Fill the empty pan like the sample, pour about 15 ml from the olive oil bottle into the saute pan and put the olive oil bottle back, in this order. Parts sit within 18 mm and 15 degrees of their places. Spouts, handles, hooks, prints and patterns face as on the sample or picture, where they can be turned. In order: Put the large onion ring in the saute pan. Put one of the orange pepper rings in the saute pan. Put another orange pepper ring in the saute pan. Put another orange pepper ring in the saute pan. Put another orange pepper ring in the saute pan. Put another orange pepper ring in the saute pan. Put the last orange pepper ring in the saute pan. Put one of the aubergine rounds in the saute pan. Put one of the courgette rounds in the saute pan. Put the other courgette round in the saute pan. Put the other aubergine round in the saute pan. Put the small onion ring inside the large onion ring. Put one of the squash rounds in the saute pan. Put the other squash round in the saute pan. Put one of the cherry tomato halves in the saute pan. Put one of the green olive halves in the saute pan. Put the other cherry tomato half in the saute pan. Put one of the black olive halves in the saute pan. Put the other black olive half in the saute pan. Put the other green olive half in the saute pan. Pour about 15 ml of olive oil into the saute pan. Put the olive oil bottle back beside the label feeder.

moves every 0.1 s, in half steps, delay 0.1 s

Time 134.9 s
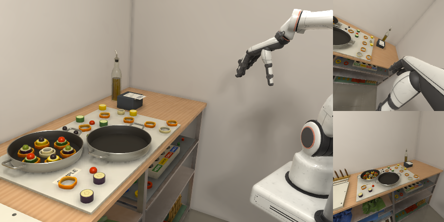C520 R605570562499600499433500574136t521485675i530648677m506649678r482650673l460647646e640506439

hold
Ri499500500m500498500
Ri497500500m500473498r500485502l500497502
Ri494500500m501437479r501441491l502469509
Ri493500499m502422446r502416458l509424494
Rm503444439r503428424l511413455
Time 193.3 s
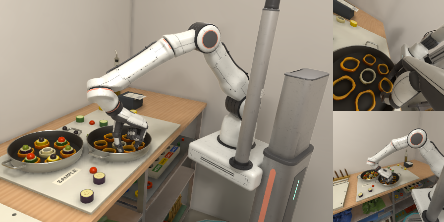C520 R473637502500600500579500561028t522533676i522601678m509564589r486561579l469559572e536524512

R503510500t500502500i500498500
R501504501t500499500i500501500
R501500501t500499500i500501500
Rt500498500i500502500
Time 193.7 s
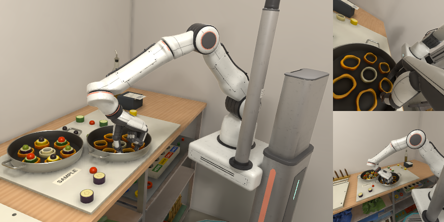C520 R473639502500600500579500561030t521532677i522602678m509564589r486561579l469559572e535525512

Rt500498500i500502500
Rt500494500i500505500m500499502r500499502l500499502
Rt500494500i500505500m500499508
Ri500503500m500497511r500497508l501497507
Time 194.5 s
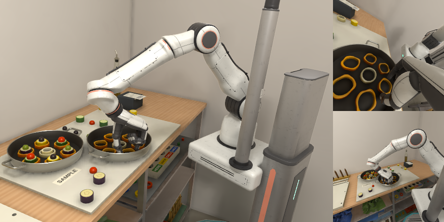C520 R473637502500600500579500562032t521530677i522605678m509562605r486557593l469555584e535525512

R480440449500476500500t500501500i500496500
R471450427501472499500t500506499i500495499m500500499r500500499l501500499
R466468415501470499500t500501500i500499500m499500500r500501500l501500500
R464484411500470500500t500504499i500496499m500500499r500500499
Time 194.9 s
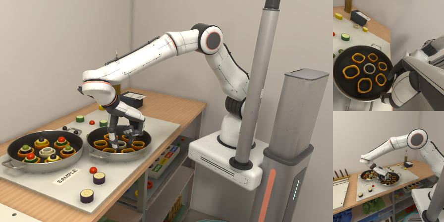C520 R468625489501600500566500575026t521534676i522601677m509562605r486557594l470556584e537525508

R466492410500470503500t501510498i501490498m500500496r500500496l500501497
R464500408500470503500t501500500i499500500m500500501r500499500l500500501
R464506408499470501500t500495501m500500502r500500501l500500501
R464518414499472501500i499506502
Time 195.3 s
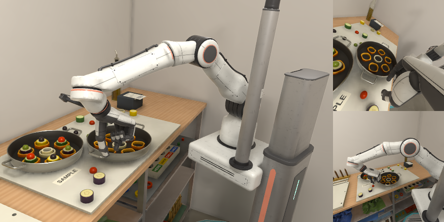C520 R460624470501600501547499588019t522538675i522597677m509562604r486557592l470556583e533535496

R467528422499472501500
R477534446499478501500
R490532473497486503500
R497518492497492503500
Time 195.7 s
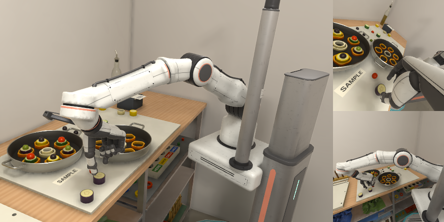C520 R455629456501600501532498595028t521532677i521601678m509562606r486557593l470556585e528548486

hold
hold
hold
hold
hold
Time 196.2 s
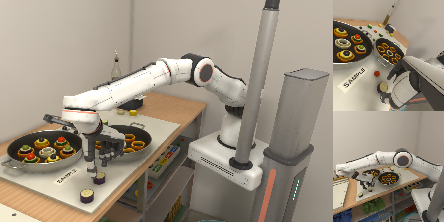C520 R454632455500600500529500596028t521532677i522601678m509562606r486557593l470556585e529549486

R500500503
hold
hold
R501498504
hold
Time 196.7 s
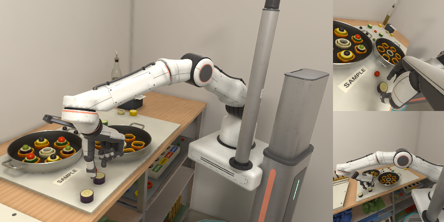C520 R454632455500600500529500596028t521532677i522601678m509562606r486557593l470556585e529549486

hold
R501514501
R501528501
R501530501
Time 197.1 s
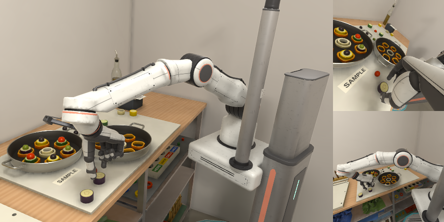C520 R454634455500600500529500596028t521532677i522601678m509562606r486557593l470556585e529549486

R501520501t500503500i500496500
R501512501t500509500i500491500
R503506503t500502500i500497500
Rt500506499i500494499m500500498r500500498l500500498
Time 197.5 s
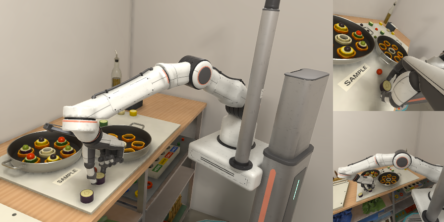C520 R454639455500600500529500596021t521537677i522596679m509562606r486557593l470556585e528551485

Rt501509498i501492498m500499495r500500496l501500496
Rt501510498i501491498r500500496
Rt500510498i501491498m500500495r500500496l501501496
Rm500500495r500500496l501501496
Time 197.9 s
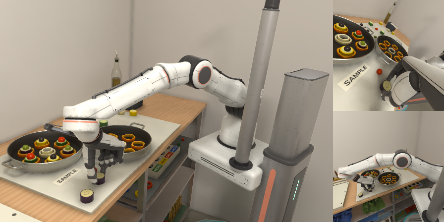C520 R454639455500600500529500596018t522538676i522595678m509561601r486557590l470556581e528550485

Ri501491498r500500496
Rm500500496r500501496l500501497
Rm500500496r500501496l500501497
R500496503
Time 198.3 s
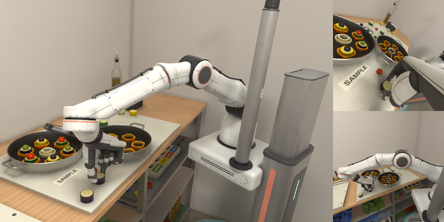C520 R454639455500600500529500596018t521539676i522595678m509561596r486557585l470557577e528550485

R501480504500498500500m500500496r499501497l500501497
R501460510500496500500
R497440531499492501500m500501497r499502498l500501498
R490434555500490500500
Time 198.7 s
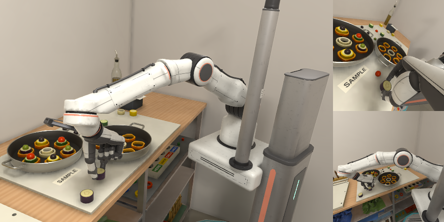C520 R454635456500600500527500596018t521539676i522595678m509561591r486558581l469559574e529548486

R486444576500488500500m500502498r500502498l500501499
R486464588501488499500
R485476595501488499500
R483484599501488501500
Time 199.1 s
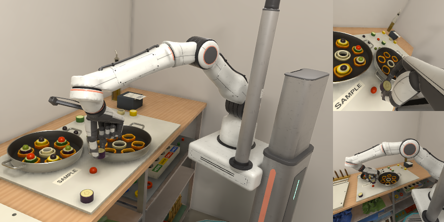C520 R451623473500600499518501598019t521539676i522595678m509563589r486560580l469560572e533535495

R485492598501488501500
R483498599503488500500
R483502596503490500500
R483506599503488500500
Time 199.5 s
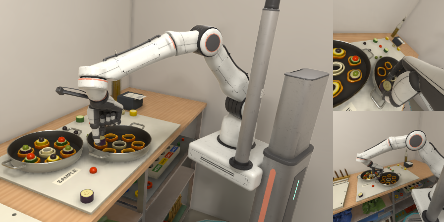C520 R446622494500600499508501600019t521539676i522595678m509563589r486560579l469560572e536526506

R486514593501488501500
R488524583501490501500
R490530558501492501500
R494528528501494501500
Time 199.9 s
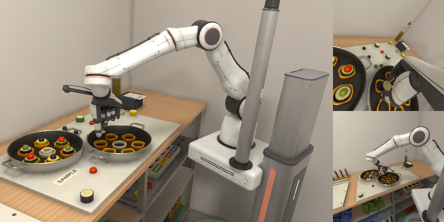C520 R443626513501600499500501600019t521539676i522595678m509563589r486560579l469560572e538522514

R500516508
R503504503
hold
hold
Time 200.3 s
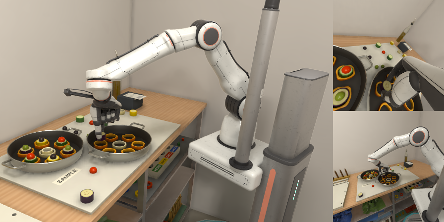C520 R442629515500600499498501600019t521539676i522595678m509563589r486560579l469560572e537522515

R501510501
R501522501
R501526501
R500520500501500501500
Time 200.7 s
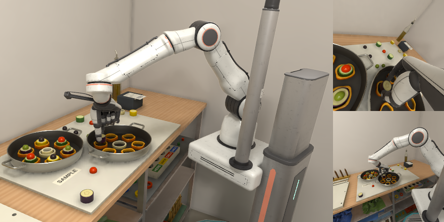C520 R442632515500600500498500600019t521539676i522595678m509563589r486560579l469560572e536523515

R503516500
R503512500500500500500t501506499i501493498r500501500
R503508500t500502500i500498500
R501504501t500499500i500501500r500499500
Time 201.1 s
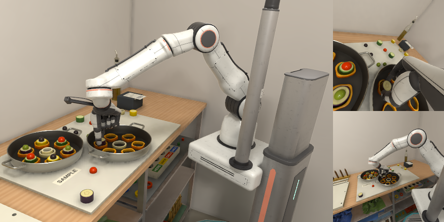C520 R442636515500600500498500600019t521538676i522595678m509563589r486560580l469560572e535524514

Rt500499500i500502500r500499500
Rt500498500i500502500
Rt500498500i500502500
Rt500497500i500503500
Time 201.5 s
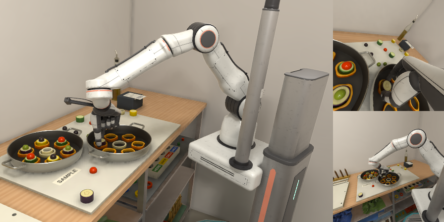C520 R442637515500600500498500600023t521536676i522597678m509563589r486560580l469560572e535525514

Rt500497500m500499503r500499502l500499502
Rt500497500i500502500m500499508r500499505l501497504
R501494501m500498512r500499505l501497508
R499478504500496500500m500499510r500499509l501498505
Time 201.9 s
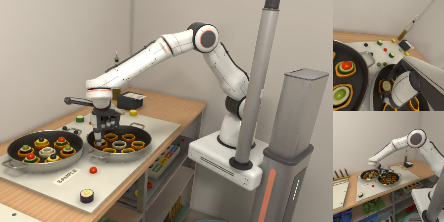C520 R442637515500600500498500600027t521533676i522600678m509562594r486559583l469558575e535525514

R494460514500492500500m499500508
R478450543500482500500m499500503r500499506l500500502
R459454572500474500500m500501503l500500502
R448466589500472500500r500500503l500500502
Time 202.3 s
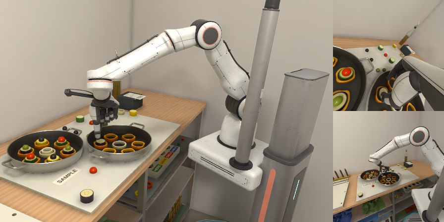C520 R438629521500600500488500599027t521533676i522601678m509561603r486557591l469556580e537522517

R445478595500472500500t500499500l501500502
R444486596501470501500l501500502
R442490595500470503500l501500502
R444496594500472503500l500499502
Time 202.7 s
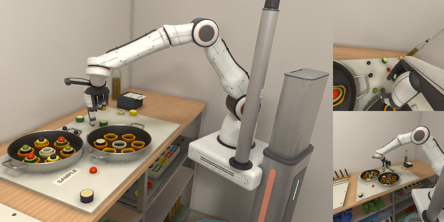C520 R427625539501600500469501595028t521532676i522601678m509562605r486557594l470556582e537521525

R444498596501472504500
R444502596501470504500
R445506595501472504500
R445516592501472504500
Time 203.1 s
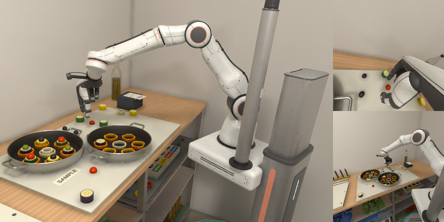C520 R413625562501600499447501585028t521532676i522601678m509562605r486557594l469555584e532523534

R449524585500474503500
R468528558500480503500
R483530531501486504500
R496518510
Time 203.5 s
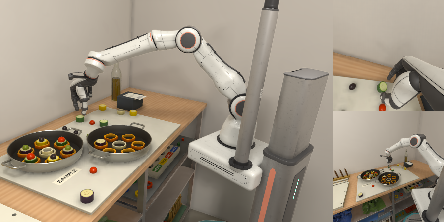C520 R404631577502600499433502574028t521532676i522601678m509562605r486557594l469555584e526530543

hold
R501498499
R501498499
R503502500
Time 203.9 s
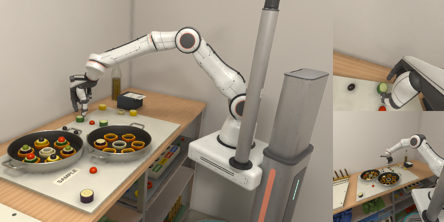C520 R403632578500600500432500573028t521532676i522601678m509562605r486557594l469555584e525531544

R503514500
R501526499
R503528497
R504520499t500502500i499497500
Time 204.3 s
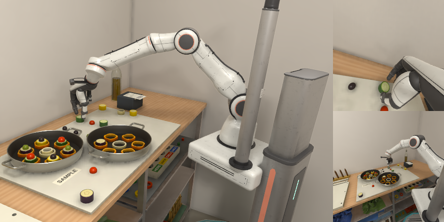C520 R403636578500600500432500573028t521532676i522601678m509562605r486557594l469555584e524532544

R503510500t501508500i500492500
R501504501t501501500i500499500
Rt501505499i501495499m500500499r499500498l501500499
R503498500t501508499i501492498m500499495r499500496l501501496
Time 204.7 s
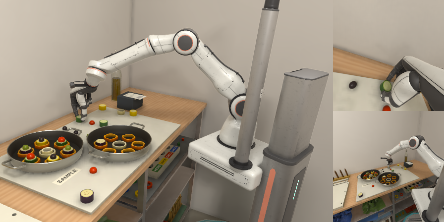C520 R403639578500600500432500573023t522535676i522597678m509562605r486557594l470555584e523533544

Rt501510498i501490498r500500496
Rm500500495r500500496l501501496
Rt500508498m500500495r500500496l501501497
Rr500500496l501501497
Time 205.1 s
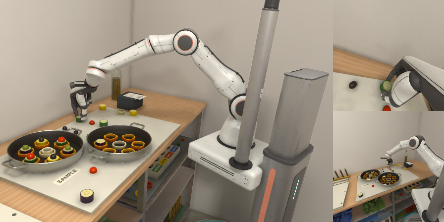C520 R403639578500600500432500573018t522538676i522594678m509562599r486557589l470556580e523533544

Rm500500496r500501496l500501497
Ri500492498m500500496r500501496l500501497
hold
Rm500500496r500501496l500501497
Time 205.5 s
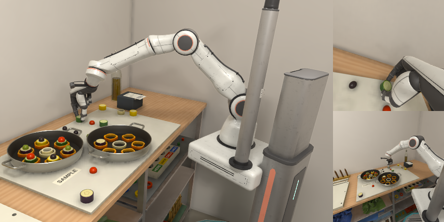C520 R403639578500600500432500573018t522539676i522594678m510562594r486558585l470558576e523533544

R504496499
Rm500501497l500501498
Rm500502498r499502498
hold
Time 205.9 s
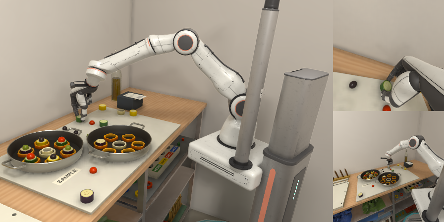C520 R403639578500600500432500573018t522538676i521594677m510562590r486559581l469559573e524533544

hold
R506476497500498500500
R513456493
R532436481500498500500
R556434466500496500500
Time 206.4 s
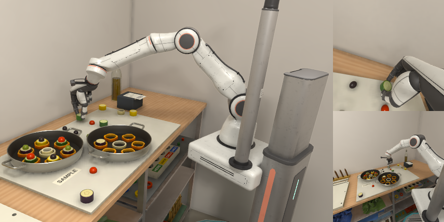C520 R404634577500600500431500573019t522538676i521594677m510564589r486560580l469559573e526530543

R573446454
R585464446500496500500
R590478443
R589484445500496497500
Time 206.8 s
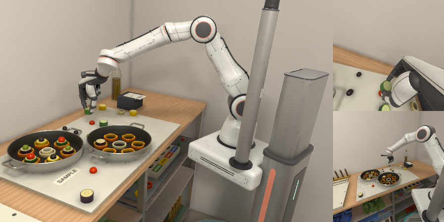C520 R418623568498600500429499571019t522538676i521594677m510564589r486560580l469559573e541517539

R590492443499496496500
R592496442499496496500
R592498442
R590500443497496497500
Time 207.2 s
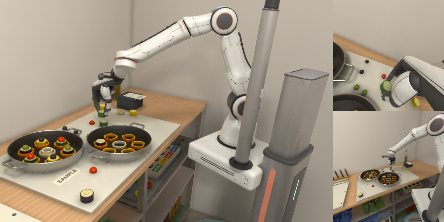C520 R437621556499600501427498569019t522538676i521594677m510564589r486560580l469559573e558509535

R592504442
R590510443499496496500
R587518443499496496500t499508499r500501499l500500499
R582526449499496499500
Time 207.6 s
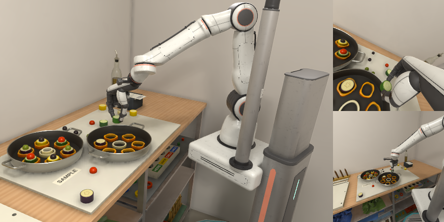C520 R457622543499600501426499567019t522538676i521594677m510564589r486560580l469559573e574504533

R558530464
R530530482
R513520493499498496500
hold
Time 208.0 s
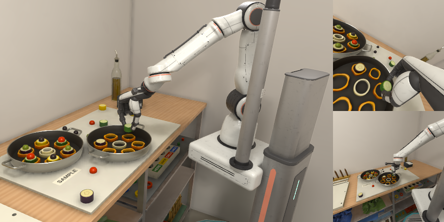C520 R469627536498600501425498566019t520538676i521594677m510564589r486561579l468559572e581503533

R501498501499500499500
R501498501
R501500501
hold
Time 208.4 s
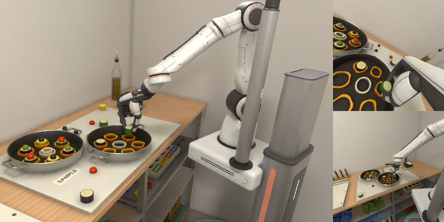C520 R470629535500600500424500565019t520538676i521594677m510564589r486561579l468559572e580503533

R501500501
R501502501
hold
hold
hold
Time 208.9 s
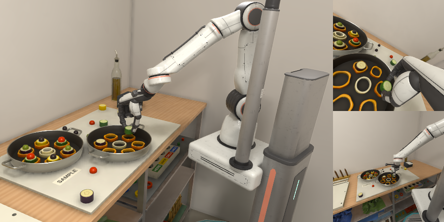C520 R469629535500600500424500565019t520538676i521594677m510564589r486561579l468559572e580503533

R501510501
R499522501
R499526501
R500520500
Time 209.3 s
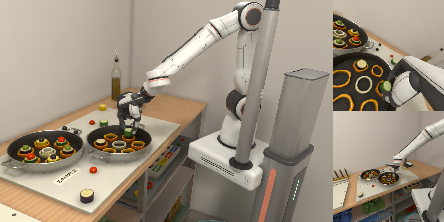C520 R469633535500600500424500565019t520538676i521594677m510564589r486561579l468559572e578504532

R503514500
R503512500t501506499i501494499
R501508501t500502500i500498500
R501504501t500499500i500501500
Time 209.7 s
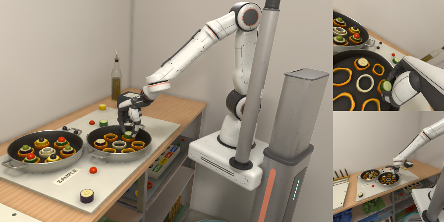C520 R469636535500600500424500565019t520538676i521594677m510564589r486561579l468559572e575504532

R501500501t500499500i500501500
Rt500498500i500502500
Rt500498500i500502500
Rt500496500i500503500
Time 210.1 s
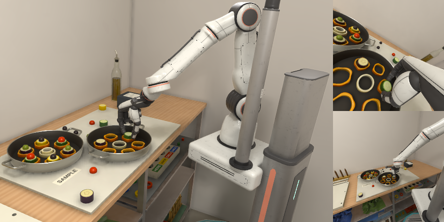C520 R469637535500600500424500565023t520536677i521597678m510564589r486561579l468559572e574504532

Rm500499503r500499502l500499502
Rt501497500i500502500m500499508r500498506l501498505
Ri500502500m499499508r500498505l502496506
Rm499500509r500498509l501498507
